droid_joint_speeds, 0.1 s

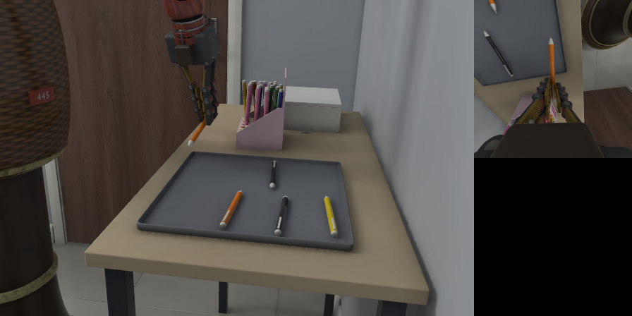R joints -15 8 71 83 53 18 51, 469 187 109, 6 27 -96, -99 -6 -8, 9. Torso joints 418. Base. Camera 893 -656 347, -36 87 -34, 92 39 2

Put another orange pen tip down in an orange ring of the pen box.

[0.33, -0.30, 0.33, 0.07, 2.02, 0.65, -1.82, 1.00, -0.018, 0.000, 0.000, 0.00]
